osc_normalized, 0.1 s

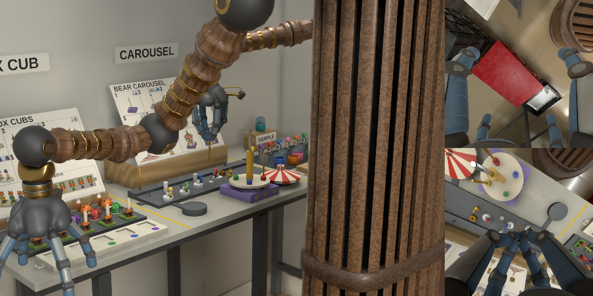R 641 -121 1012, 1 0 -100, 23 97 0, 0, tips 0 -11 178, 11 0 179, 0 9 179, -9 0 179. L 249 653 900, 0 0 -100, 0 -100 0, 195, tips 0 110 179, 110 0 179, 0 -110 179, -110 0 179. Base. Camera -886 1140 1487, 73 -63 -25, -65 -76 0

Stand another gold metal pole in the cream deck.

[-0.118, -0.086, 0.030, 0.003, -0.002, 0.093, 1.00, 0.000, 0.000, 0.000, 0.000, 0.000, 0.000, 0.000, 0.000, 0.000, 0.000, 0.000, 0.000, 0.000, 0.000, 0.000, 0.000, 0.000, 0.000, -1.00, 0.000, 0.000, 0.000, 0.000, 0.000, 0.000, 0.000, 0.000, 0.000, 0.000, 0.000, 0.000, 0.000, 0.000, 0.000]
